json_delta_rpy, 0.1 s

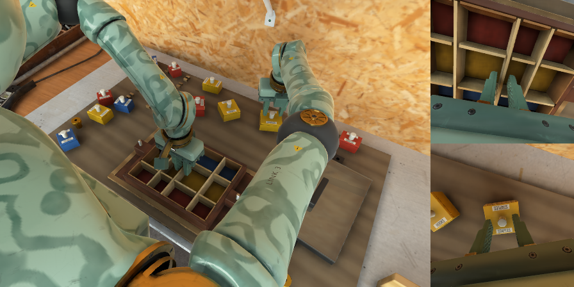R 703 -104 73, 14 9 -99, 50 -87 0, 36. L 398 11 56, 0 0 -100, -1 100 0, 20. Base. Camera 114 -270 639, 53 34 -78, 54 -84 0

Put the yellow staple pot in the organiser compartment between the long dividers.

{"right": {"position": {"x": -0.3, "y": 0.1, "z": -2.0}}, "left": {"position": {"x": 0.2, "y": 10.0, "z": 13.8}}}
